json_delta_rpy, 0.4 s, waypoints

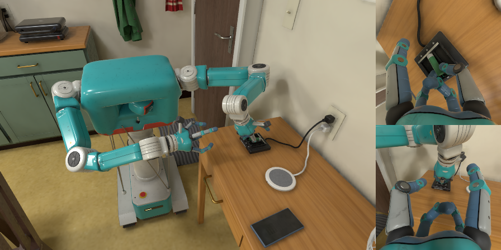R 434 242 111, -15 99 -7, 78 8 -62, 64, tips 0 -38 124, 72 0 123, 0 39 124, 17 0 79. L 430 443 40, -3 49 -87, 100 1 -3, 9, tips 0 11 123, 73 0 123, 0 -11 124, 17 0 79. Camera 1016 16 644, -76 20 -62, 26 96 -1

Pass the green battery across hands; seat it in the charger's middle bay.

{"right": {"position": {"x": 0.2, "y": 0.3, "z": 0.3}, "thumb": {"thumb_x": 0.0, "thumb_y": -0.5, "thumb_z": -0.1}, "middle": {"middle_x": 0.0, "middle_y": 0.2, "middle_z": 0.0}, "ring": {"ring_x": 0.0, "ring_y": 0.0, "ring_z": 0.4}}, "left": {"position": {"x": 1.1, "y": -0.9, "z": -3.8}, "rotation": {"roll": 5.3, "pitch": 0.1, "yaw": -0.1}, "grip": 0.00, "thumb": {"thumb_x": 0.0, "thumb_y": -7.7, "thumb_z": -3.6}, "middle": {"middle_x": 0.0, "middle_y": 13.4, "middle_z": -7.3}, "ring": {"ring_x": -0.1, "ring_y": 0.0, "ring_z": 0.7}}}
